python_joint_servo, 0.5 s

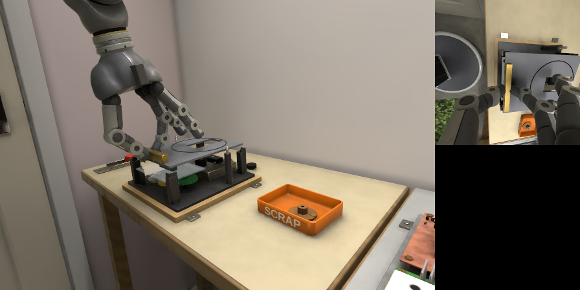R joints -48 -7 -44 134 -24 48 12, 448 2 910, 18 -4 -98, 96 -21 19, 5, tips 0 -15 175, 30 98 175, 0 13 178, -30 99 175. Torso joints 625. Camera 138 -383 1028, 79 56 -25, 57 -82 -7
arm.servo_j([-0.841, -0.116, -0.768, 2.336, -0.417, 0.833, 0.210])
arm.gripper.move(0.005)
arm.move_thumb(0.000, -0.015, 0.175)
arm.move_index(0.030, 0.098, 0.175)
arm.move_middle(0.000, 0.013, 0.178)
arm.move_ring(-0.030, 0.099, 0.175)
torso.move(0.625)

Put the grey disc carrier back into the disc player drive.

arm.servo_j([-0.840, -0.085, -0.779, 2.356, -0.377, 0.778, 0.202])
arm.gripper.move(0.000)
arm.move_thumb(0.000, 0.005, 0.165)
arm.move_middle(0.000, -0.020, 0.159)
arm.move_ring(-0.030, 0.098, 0.175)
